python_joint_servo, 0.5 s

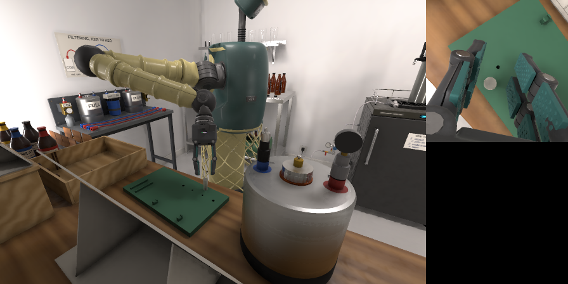R joints 128 74 39 137 52 68 86, 609 -379 900, 52 -15 -84, -28 -96 0, 36. Torso joints 607. Camera 1137 -520 1219, -88 28 -38, 31 95 -1
arm.servo_j([2.231, 1.297, 0.689, 2.384, 0.908, 1.189, 1.508])
arm.gripper.move(0.036)
torso.move(0.607)

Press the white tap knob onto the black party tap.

arm.servo_j([2.179, 1.280, 0.667, 2.371, 0.843, 1.154, 1.553])
arm.gripper.move(0.033)
